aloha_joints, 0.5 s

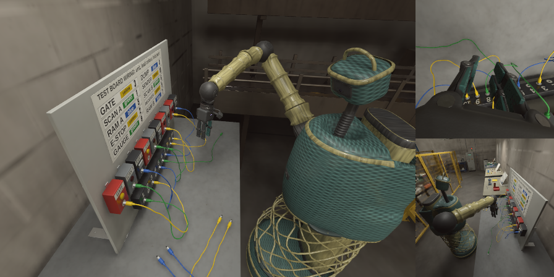R joints 145 39 50 116 -55 -69 87, 632 -134 232, 9 6 -99, 49 87 10, 33. Torso joints 485. Base. Camera 539 746 831, 6 -81 -58, -100 -10 2
[2.531, 0.676, 0.868, 2.024, -0.965, -1.209, 1.524, 0.30, 0.485, 0.000, 0.000, 0.000]

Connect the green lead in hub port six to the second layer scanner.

[2.749, 0.850, 0.723, 2.131, -0.929, -1.346, 1.978, 0.30, 0.486, 0.000, 0.000, 0.000]
